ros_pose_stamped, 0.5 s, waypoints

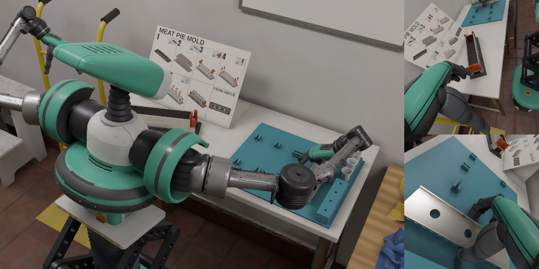R 504 -432 25, 0 0 -100, -5 100 0, 73, tips 15 3 125, 24 90 125, 7 91 126, -10 40 66, -21 39 59. L 245 460 229, -19 -15 -97, -62 78 0, 96, tips 15 12 123, 21 -106 124, 4 -106 125, -13 -107 122, -28 -104 102. Base. Camera -648 -762 1105, 64 44 -63, 58 -82 2
right_pose: {position: {x: 0.5037, y: -0.4320, z: 0.0247}, orientation: {x: 0.026, y: -1.000, z: -0.002, w: 0.002}}
right_gripper: {position: 0.0731}
right_thumb: {thumb_x: 0.0151, thumb_y: 0.0025, thumb_z: 0.1246}
right_index: {index_x: 0.0237, index_y: 0.0904, index_z: 0.1254}
right_middle: {middle_x: 0.0066, middle_y: 0.0907, middle_z: 0.1256}
right_ring: {ring_x: -0.0096, ring_y: 0.0402, ring_z: 0.0662}
right_little: {little_x: -0.0215, little_y: 0.0392, little_z: 0.0594}
left_pose: {position: {x: 0.2449, y: 0.4605, z: 0.2291}, orientation: {x: 0.327, y: -0.937, z: 0.040, w: 0.115}}
left_gripper: {position: 0.0960}
left_thumb: {thumb_x: 0.0151, thumb_y: 0.0120, thumb_z: 0.1231}
left_index: {index_x: 0.0211, index_y: -0.1057, index_z: 0.1242}
left_middle: {middle_x: 0.0040, middle_y: -0.1062, middle_z: 0.1253}
left_ring: {ring_x: -0.0125, ring_y: -0.1069, ring_z: 0.1216}
left_little: {little_x: -0.0281, little_y: -0.1044, little_z: 0.1022}
base: {forward: 0.0000, left: 0.0000, turn_left: 0.000}

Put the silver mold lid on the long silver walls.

right_pose: {position: {x: 0.5039, y: -0.4316, z: 0.0252}, orientation: {x: 0.027, y: -1.000, z: -0.001, w: 0.001}}
right_gripper: {position: 0.0638}
right_thumb: {thumb_x: 0.0151, thumb_y: 0.0065, thumb_z: 0.1246}
right_index: {index_x: 0.0237, index_y: 0.0854, index_z: 0.1254}
right_middle: {middle_x: 0.0066, middle_y: 0.0857, middle_z: 0.1256}
right_ring: {ring_x: -0.0097, ring_y: 0.0398, ring_z: 0.0653}
right_little: {little_x: -0.0218, little_y: 0.0392, little_z: 0.0591}
left_pose: {position: {x: 0.2448, y: 0.4611, z: 0.2289}, orientation: {x: 0.327, y: -0.937, z: 0.040, w: 0.115}}
